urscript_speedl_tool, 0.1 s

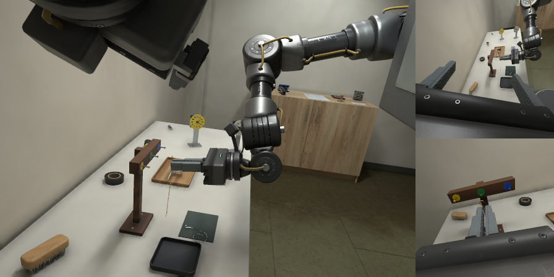R -44 299 650, -98 15 15, 15 -1 99, 5. L -77 13 276, -15 34 93, 91 42 -1, 110. Camera 1285, 3 33 94, 99 -10 0

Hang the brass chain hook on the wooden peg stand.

speedl(in_tool([0.005, -0.011, 0.019, 0.00, 0.06, -0.02]), a=5) # right
rq_move(241) # right
speedl(in_tool([0.000, 0.000, 0.000, 0.00, 0.00, 0.00]), a=5) # left
rq_move(0) # left
